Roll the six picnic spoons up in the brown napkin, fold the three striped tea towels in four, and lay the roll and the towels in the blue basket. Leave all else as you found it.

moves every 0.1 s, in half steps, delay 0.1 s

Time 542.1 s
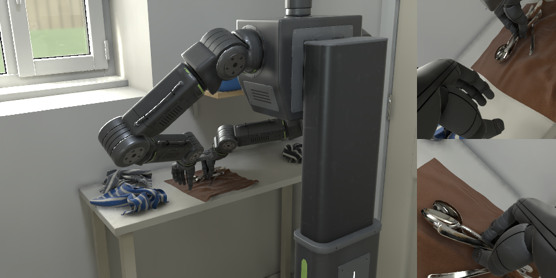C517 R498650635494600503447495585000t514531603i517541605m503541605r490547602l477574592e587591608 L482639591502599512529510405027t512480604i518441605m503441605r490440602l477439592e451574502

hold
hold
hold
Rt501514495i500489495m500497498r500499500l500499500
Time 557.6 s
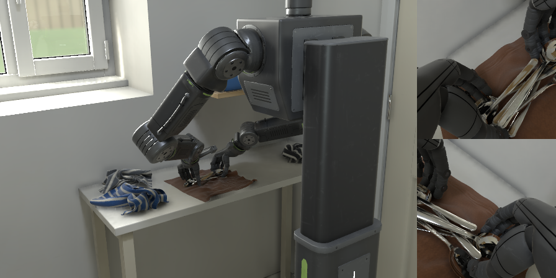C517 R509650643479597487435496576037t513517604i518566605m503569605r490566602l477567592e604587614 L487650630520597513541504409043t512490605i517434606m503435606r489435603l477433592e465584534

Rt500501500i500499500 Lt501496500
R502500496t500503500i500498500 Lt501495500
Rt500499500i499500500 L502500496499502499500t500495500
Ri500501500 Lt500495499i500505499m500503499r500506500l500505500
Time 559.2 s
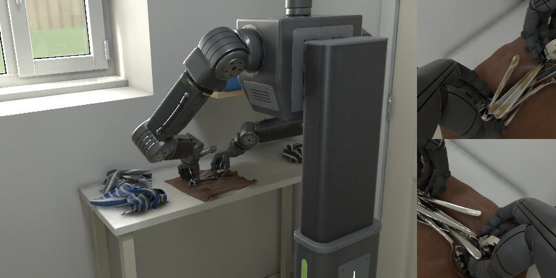C517 R509650643479597487435496576037t513518604i518566605m503569605r490566602l477567592e604587614 L487650629521597513540503408032t512483604i517439605m503439605r489438602l477436592e465584534

hold
hold
hold
hold
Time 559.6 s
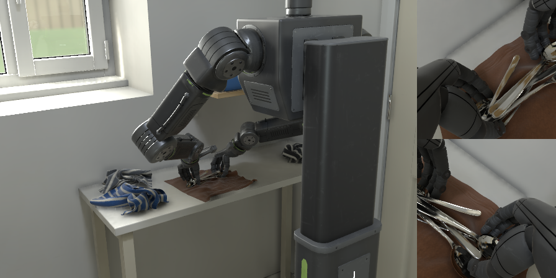C517 R509650643479597487435496576037t513518604i518566605m503569605r490566602l477567592e604587614 L487650629521597513540503408032t512483604i517439605m503439605r489438602l477436592e465584534

hold
hold
hold
hold
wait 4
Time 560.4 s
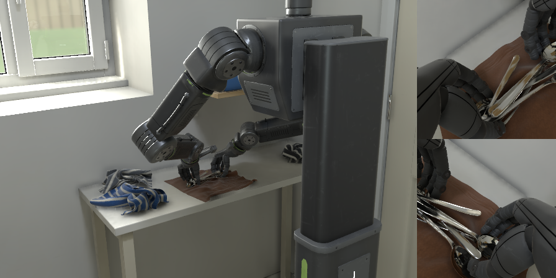C517 R509650643479597487435496576037t513518604i518566605m503569605r490566602l477567592e604587614 L487650629521597513540503408032t512483604i517439605m503439605r489438602l477436592e465584534

hold
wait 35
Li500499500m500499500r500499500l500499500
R501498499t500499500 Lt500501500i500498500r500498500
R501496499t500497500m500499500l500501500 L501496499t500503500i500497500m500497500r500497500l500497500
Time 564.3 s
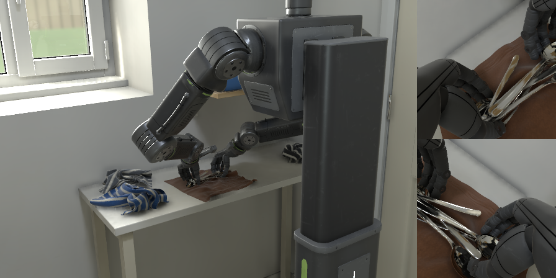C517 R509650643479597487435496576037t513518604i518566605m503569605r490566602l477567592e604587614 L487650629521597513540503408032t512483604i517438605m503438605r489438602l477436592e465584534

R501494499t500495501i500501500m500498500r500501500l500502500
R501492499t500495501m500499500r500502500l500503500 L501494499t500503500i500498500m500497500r500498500l500497500
R501492499i500501500l500502500 L500492497i500498500r500498500
R501490499t500498500i500501500 L500490497t500502500m500498500r500498500l500498500
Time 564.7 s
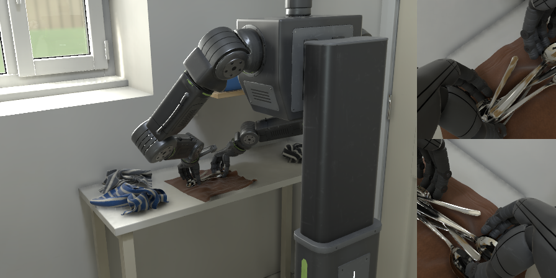C517 R509650643479597487435496576042t513513605i518566605m503567605r490567602l477569592e604587614 L487650629521597513540503408038t512486604i517435605m503435605r489435602l476433592e465584534

R501486499 L499486499
R501482499t500498500i500501500m500501500r500501500l500501500 L499482499i500499500r500499500
R503478497t500499500 L499478499r500499500
R503478497t500499500i500501500 L499478496t501501500i500498500m500499500r500499500l500499500
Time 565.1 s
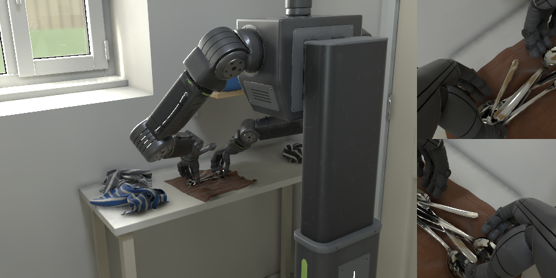C517 R509647643479597488435496576044t513511605i518567605m503568605r490568602l477570592e605587615 L487647629521597513540503409041t512487604i517434605m503433605r489433602l476432592e464583534

R503478497 L499478496i500499500
R501480499t500498500i500502500m500502500r500502500l500502500 L499480496t500503500i500498500m500498500r500498500l501498500
R501482499 L499482496500504500500
R501484499t500498500i500503500m500502500r500503500l500502500 L497484497499508501500t500503500i500498500m500498500r500497500l500498500
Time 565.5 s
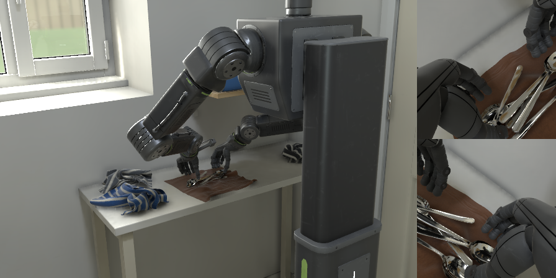C517 R509644643479597487435496576046t513510605i518569605m503569605r490569602l477572592e606586616 L486644629521597513540503408044t513489604i517432605m503432605r489432602l477430592e462582533

R503488497t500496500i500504500m500503500r500504500l500503500 L496488496500514503500t500503500i500496500m500497500r500496500l500497500
Rt500497500i500502500m500502500r500502500l500502500 L496492496500518506500i500497500r500498500l500498500
R502494496t500495500i500505500m500505500r500505500l501502500 L495496494500520506500t500505500i500495500m500495500r500495500l501498500
Rt500498500i500502500m500502500r500502500l500501500 L496498493500522506500t500502500i500498500m500498500r500498500l500498500
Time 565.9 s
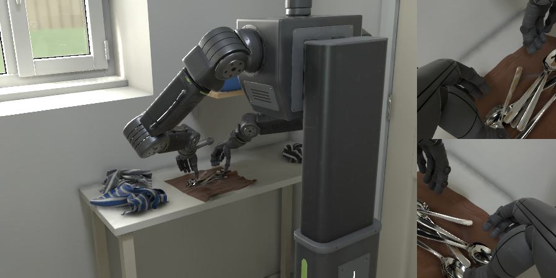C517 R509642643479597487435496576053t513507605i518572605m503572605r490573602l477575592e607586616 L486642628520597511532504405051t512492604i517429605m503429605r489429602l477427592e460580533

R502498496t500494500i500506500m500506500r500506500l500505498 L495496494498522504500t500506500i500495500m500494500r500494500l500495498
R502498496t500497500i500502500m500502500r500502500l500503499 L496498493498522504500t500502500i500498500m500498500r500498500l500498499
Rt500493500i500507500m500507500r500507500l500506498 L495498494498522504500t500507500i500494500m500494500r500494500l500495498
R503498497499502499500t500497500i500502500m500503500r500502500l500502499 L495498494500522506500t500502500i500498500m500498500r500498500l499496499
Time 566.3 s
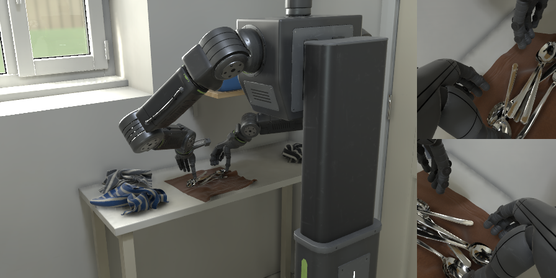C517 R509642642479597487435496576063t512502605i518577605m503577605r490577602l477579590e607586616 L485642627518598507520504402060t512497604i518424605m503424605r489424602l478425592e457577534

R503498497t500493500i500507500m500507500r500507500l500505498 L495496494500522506500t500507500i500493500m501493500r500494500l499492497
Rt500497500i500503500m500503500r500503500l499503499 L495496494500522506500t500502500i500498500m501497500r500498500l500497499
R502498496t500494499i500506500m500507500r500507500l499506497 L496498493497522506500t500507500i500495500m500493500r500493500l500495497
R502498496l499505497 L496498496498520504500i500496500
